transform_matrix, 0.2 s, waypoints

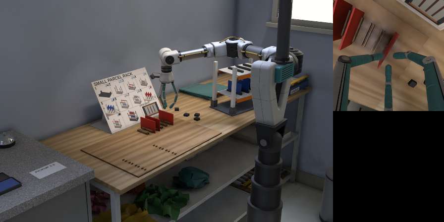R 697 -127 112, -1 -1 -100, -4 -100 1, 24, tips 0 -19 200, 16 9 200, -16 9 200. Base. Camera -733 1627 945, 59 -72 -36, -77 -63 0
matrix: 0.999 -0.043 -0.012 0.697 -0.044 -0.999 -0.006 -0.127 -0.011 0.006 -1.000 0.112; gripper: 0.024; thumb: 0.000 -0.019 0.200; index: 0.016 0.009 0.200; middle: -0.016 0.009 0.200
base: 0.000 0.000 0.000

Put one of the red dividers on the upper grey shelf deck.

matrix: 0.999 -0.043 -0.005 0.699 -0.043 -0.999 -0.003 -0.124 -0.005 0.003 -1.000 0.094; gripper: 0.025; middle: -0.017 0.010 0.200
